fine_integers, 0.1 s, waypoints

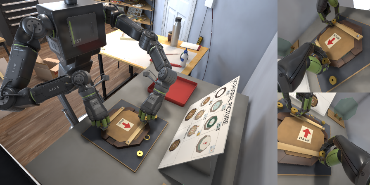R 458 -200 53, 0 0 -100, 99 -15 0, 17, tips 15 30 124, 24 63 125, 6 62 125, -10 40 65, -22 39 58. L 578 -37 53, 0 0 -100, -1 100 0, 16, tips 15 -32 124, 24 -64 125, 6 -62 125, -10 -40 63, -21 -39 57. Base. Camera 876 -457 632, -50 59 -64, 75 67 4
45789,-20040,5349,23775,20483,-28,1742,1491,3020,12401,2352,6282,12508,605,6241,12493,-1015,4049,6485,-2163,3940,5833,57824,-3699,5260,161,-31410,-35,1621,1496,-3152,12389,2379,-6360,12507,570,-6187,12502,-957,-3977,6347,-2117,-3942,5683,0,0,0

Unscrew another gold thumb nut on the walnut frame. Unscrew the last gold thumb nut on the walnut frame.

45830,-20050,5389,22153,22247,-22,242,1607,4343,12019,2270,5791,12360,603,5842,12310,-1014,4035,6188,-2053,4027,5536,57832,-3744,5301,2485,-31300,-53,179,1709,-4790,11847,2268,-5709,12314,581,-5403,12225,-961,-4005,6119,-2017,-4042,5488,26,1,-4
